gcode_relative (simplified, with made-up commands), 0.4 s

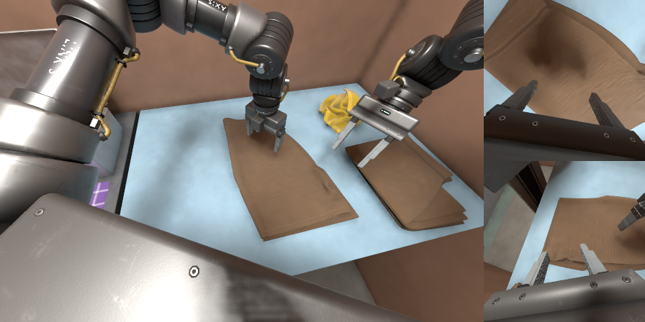R 442 -148 1019, -48 31 -82, 55 83 0, 60. L 512 71 927, 4 -3 -100, -42 -91 1, 100. Base. Head 17 54. Camera 120 22 1349, 56 17 -81, 30 -96 0

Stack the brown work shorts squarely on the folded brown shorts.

T1 G91 G1 X19.7 Y20.5 Z-27.0 A-4.7 B-4.9 C-7.5 S71.8
T2 G91 G1 X-26.9 Y5.8 Z-0.4 A0.5 B0.5 C-10.5 S102.6
